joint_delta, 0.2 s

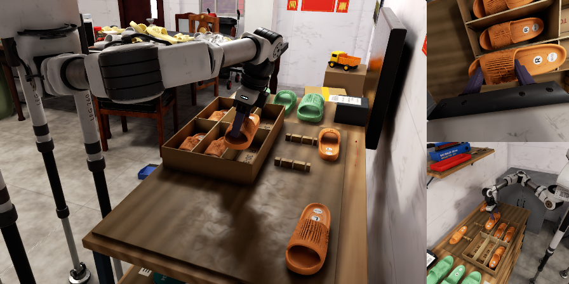R joints 21 102 -90 104 -65 92 -107, 607 251 143, -24 -5 -97, -17 99 -1, 63. Torso joints 613. Base. Camera 960 -475 513, -46 76 -46, 86 51 0

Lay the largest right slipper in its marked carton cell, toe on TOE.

R475493484475488488496493
